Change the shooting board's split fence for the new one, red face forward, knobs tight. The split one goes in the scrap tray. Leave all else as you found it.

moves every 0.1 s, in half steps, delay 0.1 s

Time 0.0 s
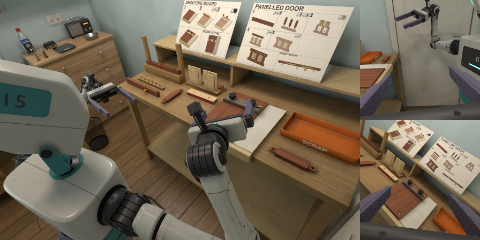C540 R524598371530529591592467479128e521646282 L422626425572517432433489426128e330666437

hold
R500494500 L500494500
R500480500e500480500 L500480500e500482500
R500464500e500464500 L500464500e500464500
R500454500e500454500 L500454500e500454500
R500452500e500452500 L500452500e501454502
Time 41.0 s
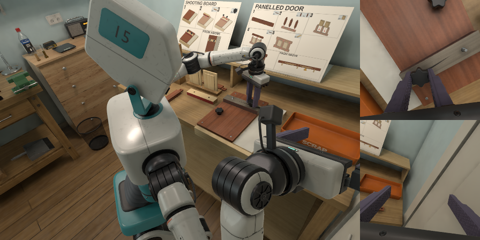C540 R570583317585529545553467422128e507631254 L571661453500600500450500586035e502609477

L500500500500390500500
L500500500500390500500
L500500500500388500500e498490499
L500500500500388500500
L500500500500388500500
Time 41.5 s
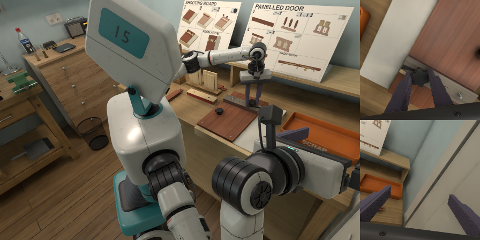C540 R570583317585529545553467422128e507631254 L571661453500600500400500499035e501608477

L500500500500390500500
L500500500500390500500
L500500500500388500500
L502500501500388500500
L502500501500388500500
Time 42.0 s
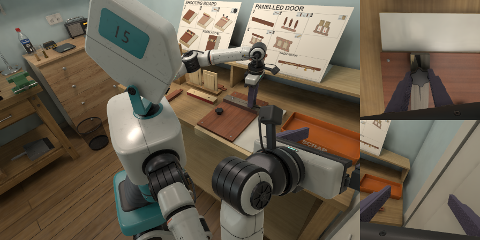C540 R570583317585529545553467422128e507631254 L571661453500600500452500412035e501607477

L502500501501388498500
L502500501501390498500
L502500501501390498500
L502500501501388498500
L502500501501388498500
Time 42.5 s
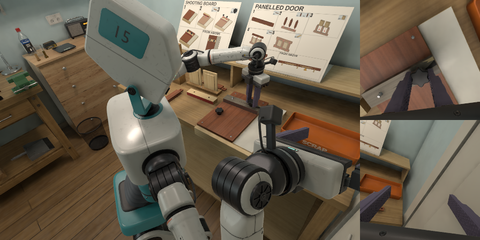C540 R570583317585529545553467422128e507631254 L571661453500600500552500415035e501606477

L502500501501390498500
L502500501501390498500
L501500502501388498500
L501500502501388498500
L501500502501388498500
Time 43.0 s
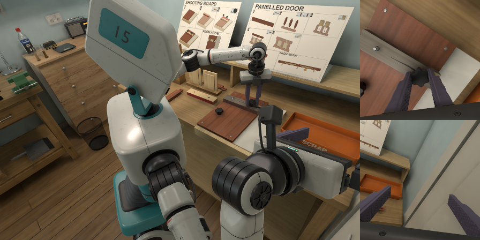C540 R570583316585529545553467422128e507631254 L571661453500600500600500504035e501605477

L499500502500396500514
L499500502500436500500
L499500502501478498500
hold
L501500498500508500500
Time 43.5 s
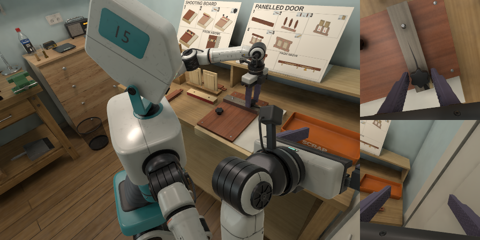C540 R571583317585529545553467422128e507631254 L571661453501600500580499560049e500604477

L501500498501550502500
L501500498502592501500
L500500500500612500500
L499500502500614500500
L500500500500614500500
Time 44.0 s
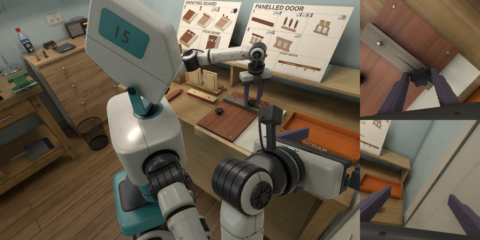C540 R570583317585529545553467422128e507631254 L571661453500600500600500495049e501605477

L501500498500614500500
L500500500500614500500
L500500500500616500500
L500500500502616501500
L500500500502614501500
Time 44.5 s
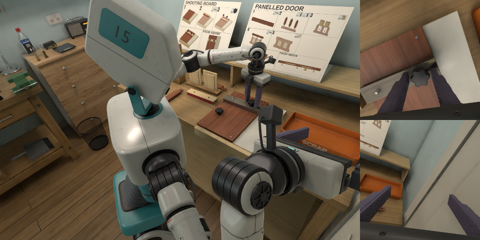C540 R570583317585529545553467422128e507631254 L571661453500600500542500409049e501606477

L500500500500614500500
L500500500500614500500
L500500500500614500500
L500500500499614502500
L500500500499616502500
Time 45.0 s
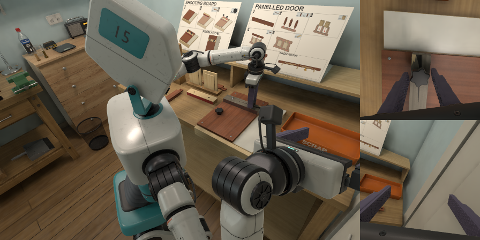C540 R570583317585529545553467422128e507631254 L571660453500600500439501421049e501607477

L500502500500616500500
L500500500500614500500
L500500500500614500500
L500500500500614500500
L500500500502614501500
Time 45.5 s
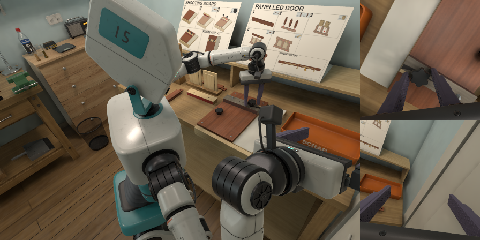C540 R570583317585529545553467422128e507631254 L571661453500600500402500517049e501608477

L500500500502614501500
L500500500500616500500
L500500500500616500500
L500500500500606500477
L500500500500566500500
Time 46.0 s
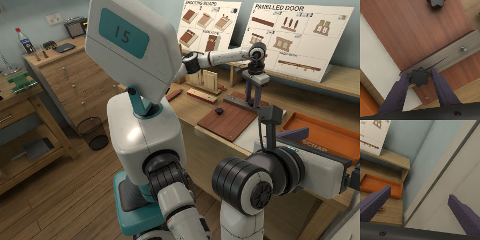C540 R570583317585529545553467422128e507631254 L571661453500600500470500595049e501609478

hold
hold
hold
hold
L500500500502492501500
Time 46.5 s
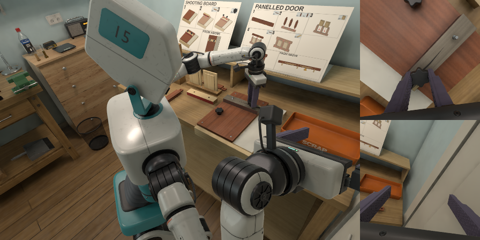C540 R570583317585529545553467422128e507631254 L571661453501600500488500599035e501609478

L500500500500452500500
L500500500500408500500
L500500500500390500500
L500500500500386500500e498492499
L500500500500384500500
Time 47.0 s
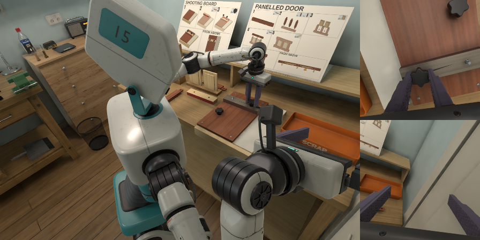C540 R570583317585529545553467422128e507631254 L571661453501600500436500577035e501609477

L500500500500386500500
L500500500500386500500
L500500500500386500500
L500500500498384499500
L500500500498384499500
